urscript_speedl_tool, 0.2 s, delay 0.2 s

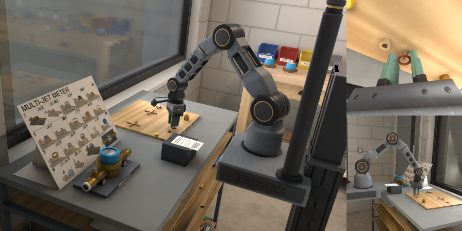R 64 647 1469, 0 100 0, -31 0 95, 25. Base. Camera 694, 4 38 92, 100 -10 0

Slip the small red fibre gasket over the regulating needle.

speedl(in_tool([0.159, -0.159, -0.043, 0.00, 0.00, 0.00]), a=5)
rq_move(198)
set_base([0.000, 0.000, 0.00])
